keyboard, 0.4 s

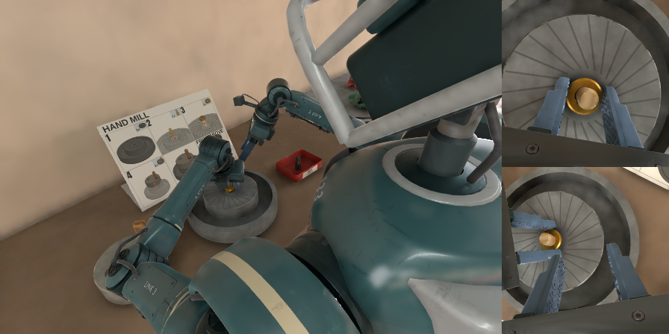R -45 440 679, -49 87 4, 8 1 100, 44. L -96 524 624, 4 90 44, 100 0 -9, 34. Base. Camera 624, -3 59 81, 100 6 0

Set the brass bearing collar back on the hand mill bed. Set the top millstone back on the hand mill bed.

L> z26
